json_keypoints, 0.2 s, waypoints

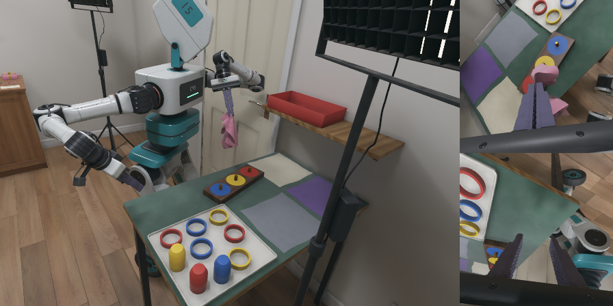R 188 -464 158, 10 56 -82, -98 18 0, 50. L 337 28 304, 42 -33 -85, -87 -42 -26, 2. Base. Camera 770 -1035 723, -32 82 -48, 91 41 8
{"right": {"points": [176.1, -531.5, 256.1, 222.8, -469.8, 157.9, 153.7, -457.5, 157.9]}, "left": {"points": [286.6, 67.1, 406.1, 327.0, 23.0, 301.4, 346.1, 32.2, 307.3]}, "base": [0.0, 0.0, 0.000]}

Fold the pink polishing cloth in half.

{"right": {"points": [176.2, -531.4, 256.1, 222.8, -469.8, 157.8, 153.8, -457.5, 157.8]}, "left": {"points": [286.6, 67.1, 405.8, 327.6, 23.3, 301.4, 345.5, 32.0, 306.8]}}
